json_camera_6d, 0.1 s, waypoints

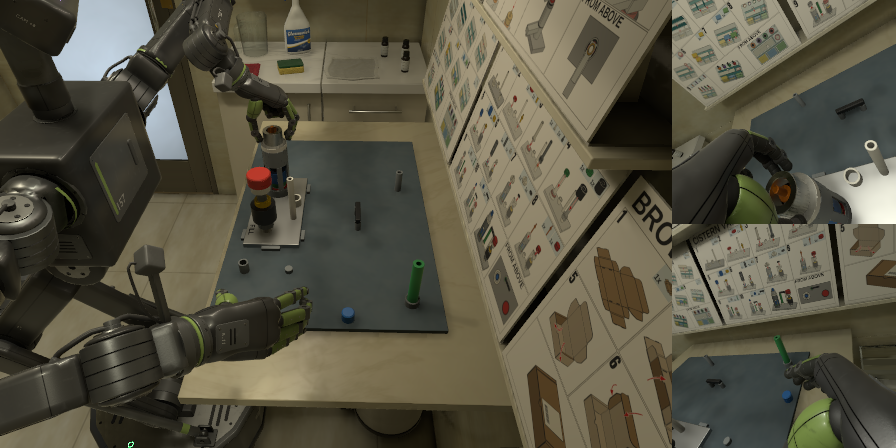R -106 101 627, 1 -12 99, 100 2 -1, 96, tips 15 -12 123, 21 106 124, 4 106 125, -13 107 122, -28 104 102. L -138 -196 963, 1 74 67, -96 19 -20, 47, tips 15 -16 124, 24 -77 125, 6 -78 125, -10 -40 66, -22 -39 59. Base. Camera 674, 0 -74 -67
{"right": {"position": [-0.106, 0.101, 0.627], "rotation": [0.014, -0.992, -0.123, 1.000, 0.015, -0.009], "gripper": 0.096, "thumb": [0.015, -0.012, 0.123], "index": [0.021, 0.106, 0.124], "middle": [0.004, 0.106, 0.125], "ring": [-0.013, 0.107, 0.122], "little": [-0.028, 0.104, 0.102]}, "left": {"position": [-0.138, -0.196, 0.963], "rotation": [0.272, 0.645, -0.714, -0.962, 0.189, -0.196], "gripper": 0.047, "thumb": [0.015, -0.016, 0.124], "index": [0.024, -0.077, 0.125], "middle": [0.006, -0.078, 0.125], "ring": [-0.010, -0.040, 0.066], "little": [-0.022, -0.039, 0.059]}, "base": [0.000, 0.000, 0.000]}

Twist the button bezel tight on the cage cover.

{"right": {"position": [-0.106, 0.101, 0.627], "rotation": [0.014, -0.993, -0.119, 1.000, 0.015, -0.007], "gripper": 0.096, "thumb": [0.015, -0.012, 0.123], "index": [0.021, 0.106, 0.124], "middle": [0.004, 0.106, 0.125], "ring": [-0.013, 0.107, 0.122], "little": [-0.028, 0.104, 0.102]}, "left": {"position": [-0.138, -0.196, 0.963], "rotation": [0.451, 0.602, -0.659, -0.893, 0.300, -0.337], "gripper": 0.041, "thumb": [0.015, -0.021, 0.124], "index": [0.024, -0.072, 0.125], "middle": [0.006, -0.073, 0.125], "ring": [-0.010, -0.039, 0.065], "little": [-0.021, -0.039, 0.058]}, "base": [0.000, 0.000, 0.000]}
